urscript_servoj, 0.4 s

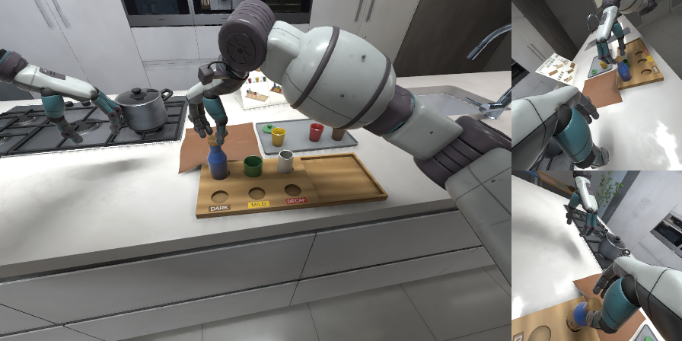R joints 109 25 -64 108 69 -80 28, 685 113 1079, -1 0 -100, 64 77 -1, 38, tips 22 29 153, 30 87 154, 5 88 155. L joints 92 70 -43 98 102 -80 -30, 698 424 1079, 0 0 -100, -58 82 0, 64, tips 22 -16 153, 30 -101 154, 6 -100 154. Torso joints 402. Base. Head 0 42. Camera 232 0 1359, 74 0 -67, 0 -100 0
servoj([1.9014, 0.4352, -1.1230, 1.8813, 1.2064, -1.4019, 0.4830]) # right
rq_move(173) # right
set_thumb([0.022, 0.029, 0.153]) # right
set_index([0.030, 0.087, 0.154]) # right
set_middle([0.005, 0.088, 0.155]) # right
servoj([1.6091, 1.2285, -0.7428, 1.7079, 1.7868, -1.3958, -0.5296]) # left
rq_move(117) # left
set_thumb([0.022, -0.016, 0.153]) # left
set_index([0.030, -0.101, 0.154]) # left
set_middle([0.006, -0.100, 0.154]) # left
set_torso([0.402])
set_base([0.000, 0.000, 0.0000])
set_head([-0.0019, 0.7316])

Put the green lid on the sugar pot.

servoj([1.9207, 0.4590, -1.0963, 1.7362, 1.2462, -1.3849, 0.3564]) # right
rq_move(182) # right
set_thumb([0.022, 0.028, 0.153]) # right
set_middle([0.005, 0.087, 0.154]) # right
servoj([1.6092, 1.2278, -0.7430, 1.7069, 1.7865, -1.3961, -0.5300]) # left
rq_move(118) # left
set_thumb([0.022, -0.015, 0.153]) # left
set_base([0.000, 0.000, 0.0001])
